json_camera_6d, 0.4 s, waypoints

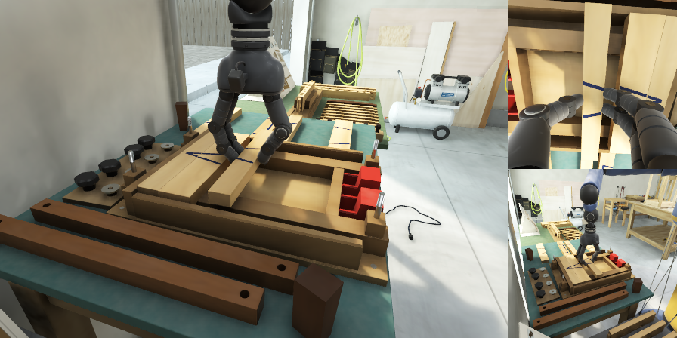R -7 -32 539, -1 88 47, -95 -16 28, 30, tips 0 -26 176, 15 26 178, -15 27 178. Base. Camera 310, 1 -89 -46
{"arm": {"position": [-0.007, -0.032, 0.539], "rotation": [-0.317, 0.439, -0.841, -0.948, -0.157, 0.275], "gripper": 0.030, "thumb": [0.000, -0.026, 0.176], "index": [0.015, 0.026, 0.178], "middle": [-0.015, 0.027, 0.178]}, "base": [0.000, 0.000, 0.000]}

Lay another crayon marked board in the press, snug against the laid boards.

{"arm": {"position": [-0.005, -0.018, 0.548], "rotation": [-0.325, 0.436, -0.839, -0.946, -0.160, 0.283], "gripper": 0.015, "thumb": [0.000, -0.004, 0.168], "index": [0.015, 0.008, 0.172], "middle": [-0.015, 0.009, 0.172]}, "base": [0.000, 0.000, 0.000]}
